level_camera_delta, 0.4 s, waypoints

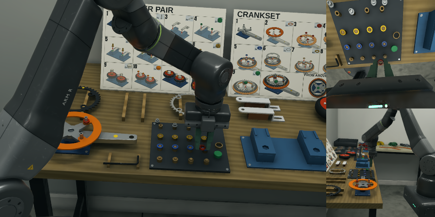R 142 671 801, 0 100 0, 100 0 -1, 17. Base. Camera 737, 3 57 82, 100 -5 0

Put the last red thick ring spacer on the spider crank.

R385467510500500500495 B500500500
